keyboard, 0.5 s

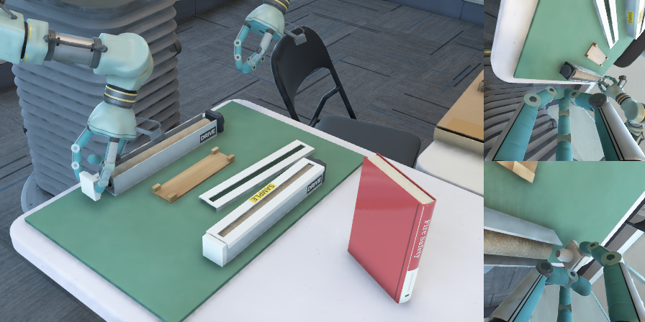R -260 672 910, -27 90 -35, -58 -44 -68, 49, tips 0 28 102, 29 20 151, -29 19 149. L 22 593 1256, -43 73 -53, 44 -34 -83, 0, tips 0 7 146, 7 -4 147, -6 -4 147. Camera 727, 1 57 82, 100 -2 0

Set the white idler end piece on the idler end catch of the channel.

R> f1 x15
